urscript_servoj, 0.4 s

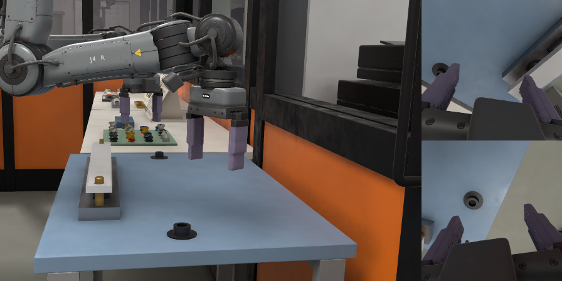R joints -11 -4 22 118 3 -106 -57, 330 -376 153, 0 0 -100, 52 -86 0, 94. L joints -33 -2 -2 131 -19 -99 -41, 241 207 143, 0 0 -100, -87 -50 0, 94. Torso joints 587. Base. Camera 144 -1240 333, 20 97 -17, 98 -20 3
servoj([-0.1957, -0.0620, 0.3864, 2.0541, 0.0604, -1.8487, -0.9919]) # right
rq_move(1) # right
servoj([-0.5702, -0.0426, -0.0275, 2.2904, -0.3333, -1.7307, -0.7228]) # left
rq_move(0) # left
set_torso([0.587])
set_base([0.000, 0.000, 0.0000])

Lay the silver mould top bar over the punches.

halt
